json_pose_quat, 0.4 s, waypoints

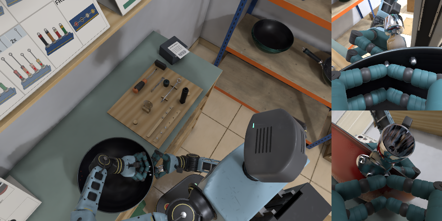R 310 175 65, 44 84 32, 59 -54 60, 0, tips 19 -8 108, 19 7 108, -19 6 110, -19 -7 113. L 305 184 62, -38 -73 -58, -80 57 -19, 0, tips 19 7 109, 19 -7 108, -19 -7 108, -19 6 108. Base. Camera 105 348 1090, 32 -34 -88, -60 -80 9
{"right": {"position": [0.310, 0.175, 0.065], "rotation": [0.165, -0.367, -0.451, -0.797], "gripper": 0.000, "thumb": [0.019, -0.008, 0.108], "index": [0.019, 0.007, 0.108], "middle": [-0.019, 0.006, 0.110], "ring": [-0.019, -0.007, 0.113]}, "left": {"position": [0.305, 0.184, 0.062], "rotation": [0.363, 0.370, -0.807, 0.284], "gripper": 0.000, "thumb": [0.019, 0.007, 0.109], "index": [0.019, -0.007, 0.108], "middle": [-0.019, -0.007, 0.108], "ring": [-0.019, 0.006, 0.108]}, "base": [0.000, 0.000, 0.000]}

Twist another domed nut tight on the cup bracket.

{"right": {"position": [0.310, 0.175, 0.066], "rotation": [0.164, -0.367, -0.451, -0.796], "thumb": [0.019, -0.006, 0.107], "index": [0.019, 0.002, 0.105], "middle": [-0.019, 0.004, 0.109], "ring": [-0.019, -0.005, 0.112]}, "left": {"position": [0.315, 0.172, 0.075], "rotation": [0.102, -0.024, -0.856, 0.505], "thumb": [0.019, 0.002, 0.106], "index": [0.019, -0.001, 0.104], "middle": [-0.019, -0.002, 0.105], "ring": [-0.019, 0.002, 0.105]}}
